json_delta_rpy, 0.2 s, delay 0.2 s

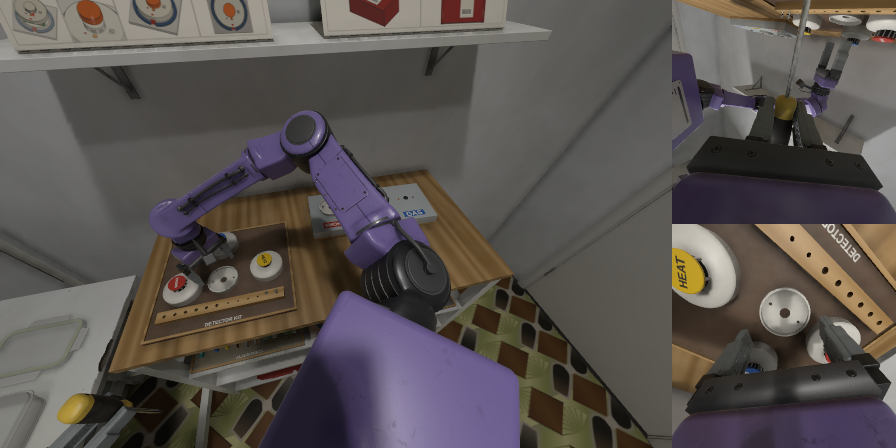R 546 -198 84, 0 0 -100, 5 100 0, 94. L 396 81 194, 0 -100 -6, 100 0 0, 28. Base. Head -62 49. Camera 86 -69 647, 30 -58 -76, -89 -46 0

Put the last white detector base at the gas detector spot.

{"right": {"position": {"x": -0.2, "y": 0.7, "z": -19.4}}, "left": {"grip": 0.00}}
